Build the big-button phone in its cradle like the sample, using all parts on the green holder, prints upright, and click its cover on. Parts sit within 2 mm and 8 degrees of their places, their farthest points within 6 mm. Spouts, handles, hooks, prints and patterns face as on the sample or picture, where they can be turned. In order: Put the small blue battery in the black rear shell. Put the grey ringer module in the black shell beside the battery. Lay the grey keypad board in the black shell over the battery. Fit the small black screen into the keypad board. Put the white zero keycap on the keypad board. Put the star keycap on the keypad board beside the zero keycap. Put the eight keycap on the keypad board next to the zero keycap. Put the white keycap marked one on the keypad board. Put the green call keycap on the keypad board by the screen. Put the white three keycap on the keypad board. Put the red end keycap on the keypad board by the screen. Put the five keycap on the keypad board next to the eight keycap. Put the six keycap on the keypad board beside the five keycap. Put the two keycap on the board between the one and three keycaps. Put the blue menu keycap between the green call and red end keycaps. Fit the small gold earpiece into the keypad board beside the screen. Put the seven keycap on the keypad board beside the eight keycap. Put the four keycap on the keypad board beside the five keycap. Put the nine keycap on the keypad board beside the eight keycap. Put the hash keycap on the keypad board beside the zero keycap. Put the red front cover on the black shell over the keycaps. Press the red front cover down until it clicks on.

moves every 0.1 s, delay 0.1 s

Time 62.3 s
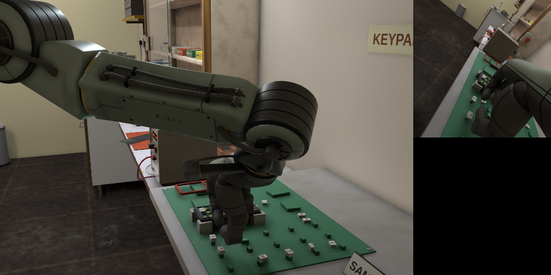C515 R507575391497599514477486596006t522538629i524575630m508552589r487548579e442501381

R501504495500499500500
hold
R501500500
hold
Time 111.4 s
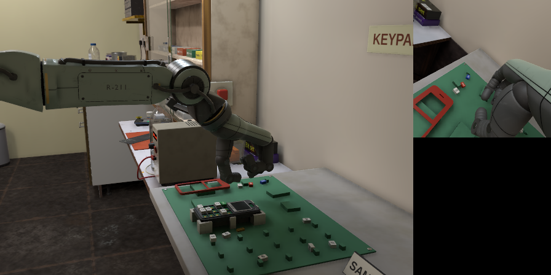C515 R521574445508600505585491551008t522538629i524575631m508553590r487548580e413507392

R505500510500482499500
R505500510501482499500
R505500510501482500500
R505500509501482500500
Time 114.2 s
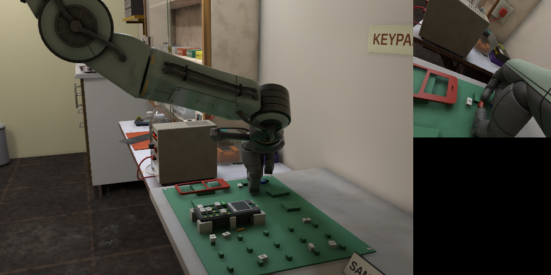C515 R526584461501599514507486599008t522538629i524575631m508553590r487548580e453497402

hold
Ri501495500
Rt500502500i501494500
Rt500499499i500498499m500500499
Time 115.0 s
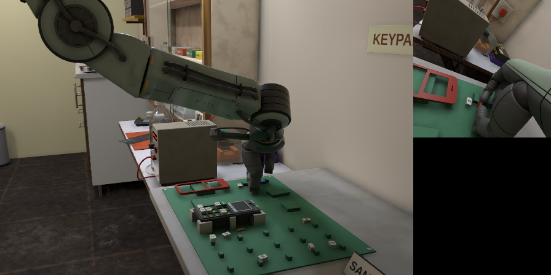C515 R526584461501599514507486599000t522541628i525568631m508553586r487548577e453496402

R500497500m500500496r500500497
R500496500i500496498m500500496r500500497
R500495500m500500496r500501497
R500495500
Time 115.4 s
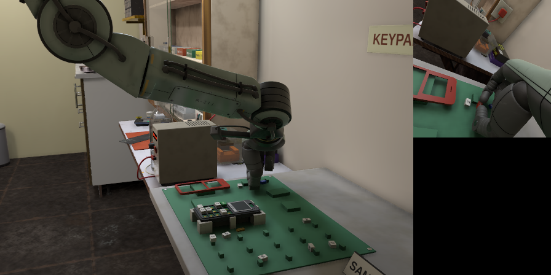C515 R526583461501599514507486599000t522541629i525568632m508553581r487548573e452497402

R500495500m500501498r500501498
hold
Rr500501498
hold
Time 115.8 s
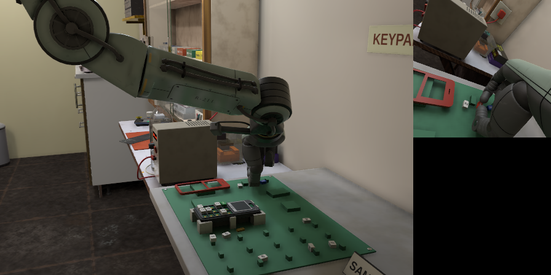C515 R526581461501599514507486599000t522541629i524568631m508554578r487550570e451497402

hold
R500494498500501500500
R499489497500504500500
R497487494500510500500
R495488491499515500500
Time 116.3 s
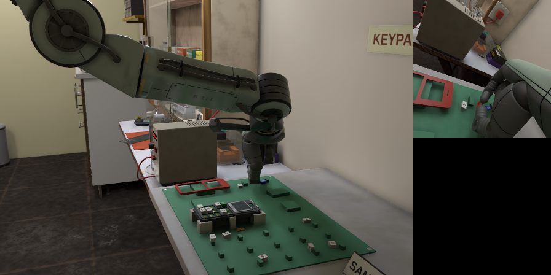C515 R526579461502599514510486599000t522541629i524568631m508554578r487550569e449498401

R495490490500517500500
R496494490500518500500
R496497489500518500500
R496498490500518500500
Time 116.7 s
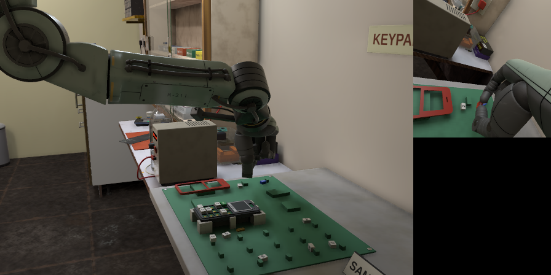C515 R525574456505599513534486593000t522541629i524568631m508554578r487550569e435503397

R495499490500518500500
R495500490500518500500
R495500490500518500500
R496500489499518500500
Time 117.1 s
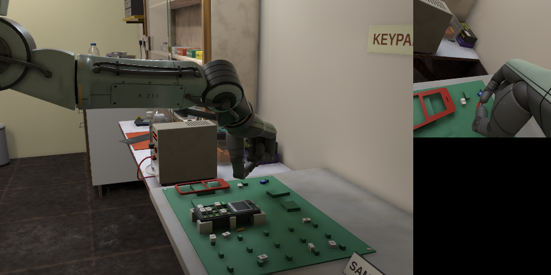C515 R523574452508599511558486580000t522541629i524568631m508554578r487550569e424506394

R496501489499518500500
R496501490500518500500
R496500490500518500500
R495500490499518500500
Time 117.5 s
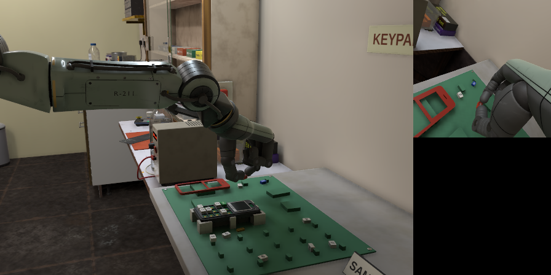C515 R521574447510599509578487561000t522541629i524568631m508554578r487550569e415506392

R495500490499518500500
R496500491500518499500
R496500490500518500500
R496500490500518500500
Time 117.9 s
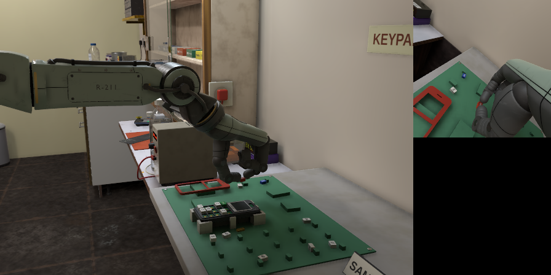C515 R519574442512599505592487538000t522541629i524568631m508554578r487550569e409507390

R496500490500518500500
R496501490499518500500
R496500490499518500500
R496500490500518500500
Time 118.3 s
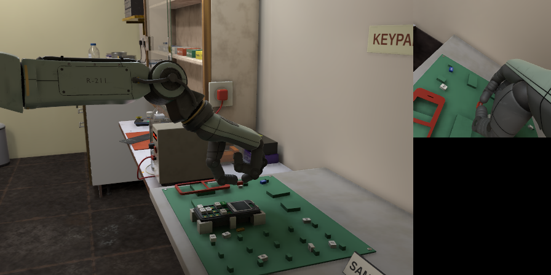C515 R517574437513599502598487512000t522541629i524568631m508554578r487550569e406506388

R496500490500518500500
R497500490500518501500
R497500490500518501500
R497500490499518500500
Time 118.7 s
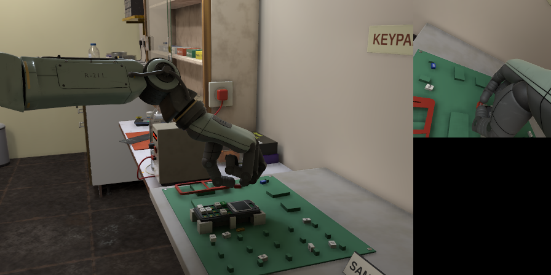C515 R516574433513599499598487484000t522541629i524568631m508554578r487550569e407507388

R496500490499518500500
R496500490500518500500
R496500490500518500500
R496500490499518501500
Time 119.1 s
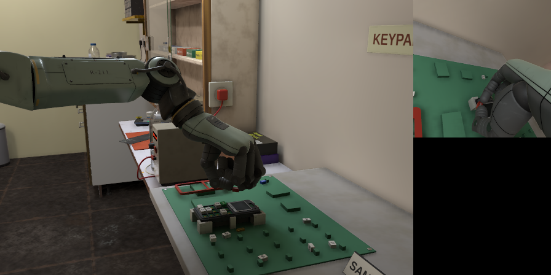C515 R514574428512599495590487458000t522541629i524568631m508554578r487550569e409507390

R496500490499518501500
R497500490500518501500
R497500490500518501500
R497500489500518500500
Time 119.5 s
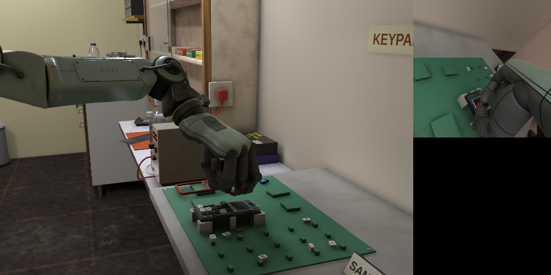C515 R512574423510599492575488435000t522541629i524568631m508554578r487550569e413507393

R497500490500518500500
R496500490499518501500
R497500490499518501500
R497500489500518501500
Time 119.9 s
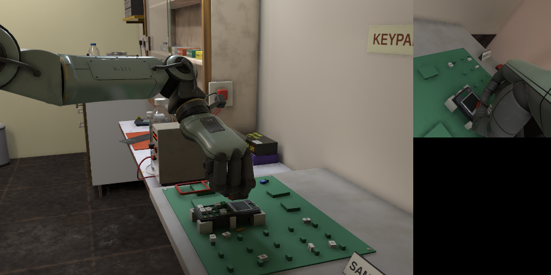C515 R511574419507599490554488417000t522541629i524568631m508554578r487550569e418506397

R497500490500518500500
R496502490500517500500
R497505493500512501500
R499508496500507501500
